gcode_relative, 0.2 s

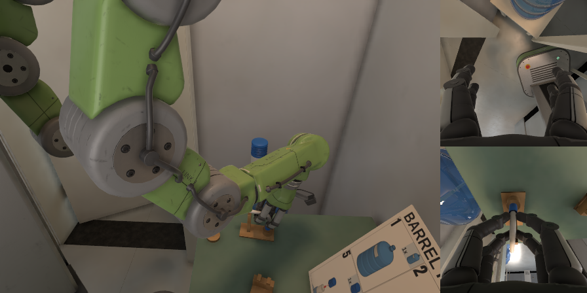R 376 -162 66, -17 28 -95, -84 -54 0, 7, tips 19 -12 147, 18 11 147, -18 7 147, -18 -7 147. L 330 198 -24, 0 0 -100, -32 -95 0, 126, tips 18 74 147, 18 -74 147, -18 -74 147, -18 74 147. Base. Camera -76 -430 636, 61 58 -54, 69 -73 -1

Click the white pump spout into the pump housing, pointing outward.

T1 G91 G1 X0.0 Y0.0 Z0.0 A0.0 B0.0 C0.0 S0.0
T1 M100 (thumb) 0.0 6.0 -3.2
T1 M100 (index) 0.0 -7.7 -4.3
T1 M100 (middle) 0.0 -7.8 -4.1
T1 M100 (ring) 0.0 8.8 -4.6
